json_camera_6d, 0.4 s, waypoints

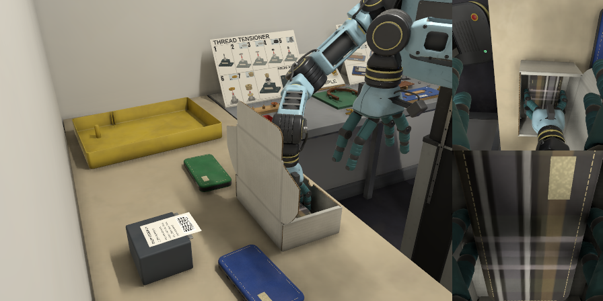R 146 146 1002, 3 89 45, 92 -20 34, 101, tips 19 -58 132, 19 60 132, -19 59 132, -19 -58 133. L 276 1 751, 3 89 45, -90 22 -37, 112, tips 19 66 131, 19 -66 131, -19 -66 131, -19 66 131. Base. Camera 607, -3 -89 -45
{"right": {"position": [0.146, 0.146, 1.002], "rotation": [-0.398, -0.404, 0.824, 0.917, -0.202, 0.344], "gripper": 0.101, "thumb": [0.019, -0.058, 0.132], "index": [0.019, 0.060, 0.132], "middle": [-0.019, 0.059, 0.132], "ring": [-0.019, -0.058, 0.133]}, "left": {"position": [0.276, 0.001, 0.751], "rotation": [0.435, 0.397, -0.808, -0.900, 0.223, -0.375], "gripper": 0.112, "thumb": [0.019, 0.066, 0.131], "index": [0.019, -0.066, 0.131], "middle": [-0.019, -0.066, 0.131], "ring": [-0.019, 0.066, 0.131]}, "base": [0.000, 0.000, 0.000]}

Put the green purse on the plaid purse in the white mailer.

{"right": {"position": [0.146, 0.105, 0.982], "rotation": [-0.398, -0.404, 0.823, 0.917, -0.202, 0.345], "gripper": 0.103, "thumb": [0.019, -0.059, 0.132], "index": [0.019, 0.060, 0.131], "middle": [-0.019, 0.059, 0.131], "ring": [-0.019, -0.059, 0.132]}, "left": {"position": [0.276, 0.002, 0.751], "rotation": [0.435, 0.397, -0.808, -0.900, 0.223, -0.374], "gripper": 0.112, "thumb": [0.019, 0.066, 0.131], "index": [0.019, -0.066, 0.131], "middle": [-0.019, -0.066, 0.131], "ring": [-0.019, 0.066, 0.131]}, "base": [0.000, 0.000, 0.000]}
